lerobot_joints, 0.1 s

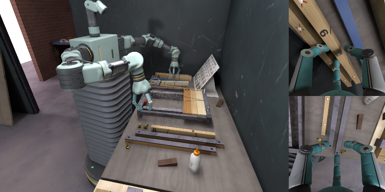R joints 95 49 -94 120 -132 100 -42, 482 -218 220, 24 0 -97, -11 -99 -3, 44, tips 0 -30 147, 26 15 146, -26 15 147. L joints 86 75 -123 53 -87 72 -128, 372 703 52, 0 0 -100, 17 -99 0, 44, tips 0 30 147, 26 -15 146, -26 -15 147. Torso joints 433. Base. Camera 779 -850 663, -39 79 -48, 91 42 -3
{"right_j1.pos": 95.2, "right_j2.pos": 48.9, "right_j3.pos": -94.3, "right_j4.pos": 120.2, "right_j5.pos": -131.8, "right_j6.pos": 100.5, "right_j7.pos": -42.2, "right_grip.pos": 31, "right_thumb_x.pos": 0.0, "right_thumb_y.pos": -30.3, "right_thumb_z.pos": 146.9, "right_index_x.pos": 25.7, "right_index_y.pos": 15.1, "right_index_z.pos": 146.3, "right_middle_x.pos": -25.8, "right_middle_y.pos": 15.3, "right_middle_z.pos": 146.6, "left_j1.pos": 86.4, "left_j2.pos": 74.6, "left_j3.pos": -122.8, "left_j4.pos": 52.8, "left_j5.pos": -86.7, "left_j6.pos": 71.8, "left_j7.pos": -127.6, "left_grip.pos": 31, "left_thumb_x.pos": 0.0, "left_thumb_y.pos": 30.0, "left_thumb_z.pos": 146.6, "left_index_x.pos": 26.3, "left_index_y.pos": -14.9, "left_index_z.pos": 146.3, "left_middle_x.pos": -26.2, "left_middle_y.pos": -15.4, "left_middle_z.pos": 146.7, "t1.pos": 432.7, "forward.pos": 0.0, "left.pos": 0.0, "turn_left.pos": 0.0}

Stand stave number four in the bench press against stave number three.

{"right_j1.pos": 95.2, "right_j2.pos": 48.9, "right_j3.pos": -94.3, "right_j4.pos": 120.2, "right_j5.pos": -131.8, "right_j6.pos": 100.5, "right_j7.pos": -42.2, "right_grip.pos": 31, "right_thumb_x.pos": 0.0, "right_thumb_y.pos": -30.3, "right_thumb_z.pos": 147.0, "right_index_x.pos": 25.4, "right_index_y.pos": 14.4, "right_index_z.pos": 146.3, "right_middle_x.pos": -26.0, "right_middle_y.pos": 15.3, "right_middle_z.pos": 146.7, "left_j1.pos": 86.5, "left_j2.pos": 74.6, "left_j3.pos": -122.8, "left_j4.pos": 52.9, "left_j5.pos": -86.8, "left_j6.pos": 71.9, "left_j7.pos": -127.6, "left_grip.pos": 27, "left_thumb_x.pos": 0.0, "left_thumb_y.pos": 25.0, "left_thumb_z.pos": 146.6, "left_index_x.pos": 22.3, "left_index_y.pos": -12.9, "left_index_z.pos": 146.3, "left_middle_x.pos": -22.2, "left_middle_y.pos": -12.4, "left_middle_z.pos": 146.7, "t1.pos": 432.7, "forward.pos": 0.0, "left.pos": 0.0, "turn_left.pos": 0.0}
